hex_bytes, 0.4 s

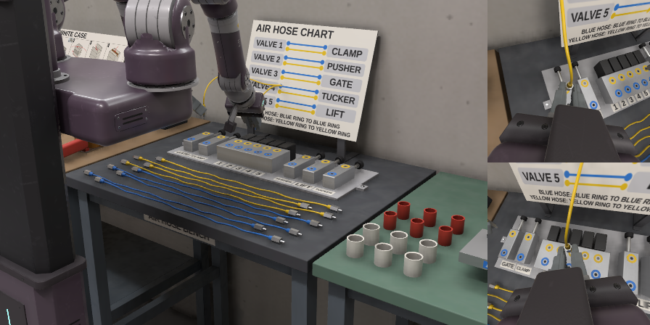R 17 498 1672, 22 71 67, 95 -1 -30, 13. L -140 501 1828, 64 73 26, 39 -1 -92, 13. Base. Camera 621, -1 34 94, 100 2 0

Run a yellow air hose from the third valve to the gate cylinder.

72E80D9147EA7F481EFFF7287EC92D800800800FF6800800800
